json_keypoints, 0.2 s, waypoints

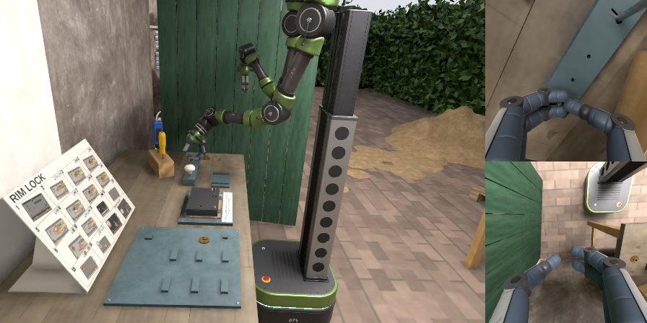R 325 -470 302, -1 0 -100, -8 100 0, 16, tips 0 -17 146, 12 16 147, -12 16 146. L 559 32 23, 12 7 -99, 86 49 14, 0, tips 0 6 129, 12 -6 130, -12 -5 130. Base. Camera 339 1507 616, -2 -93 -37, -100 -1 6
{"right": {"points": [325.6, -470.0, 422.4, 326.4, -487.6, 302.4, 323.6, -452.1, 302.5], "thumb": [0.0, -17.0, 145.5], "index": [11.5, 15.8, 147.1], "middle": [-11.5, 15.8, 146.5]}, "left": {"points": [544.7, 23.4, 141.5, 568.0, 36.4, 24.1, 550.7, 26.6, 21.3], "thumb": [0.0, 5.7, 128.9], "index": [11.5, -5.8, 130.0], "middle": [-11.5, -5.0, 130.0]}, "base": [0.0, 0.0, 0.000]}

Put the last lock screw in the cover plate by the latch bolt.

{"right": {"points": [325.8, -469.9, 422.5, 326.5, -487.4, 302.5, 323.6, -452.0, 302.6], "thumb": [0.0, -16.9, 145.5], "index": [11.5, 15.7, 147.1], "middle": [-11.5, 15.0, 146.4]}, "left": {"points": [545.3, 23.4, 143.8, 568.5, 36.4, 26.3, 551.2, 26.6, 23.5], "thumb": [0.0, 5.8, 128.6], "index": [11.5, -6.1, 129.7], "middle": [-11.5, -5.0, 129.9]}, "base": [-0.1, 0.0, 0.000]}
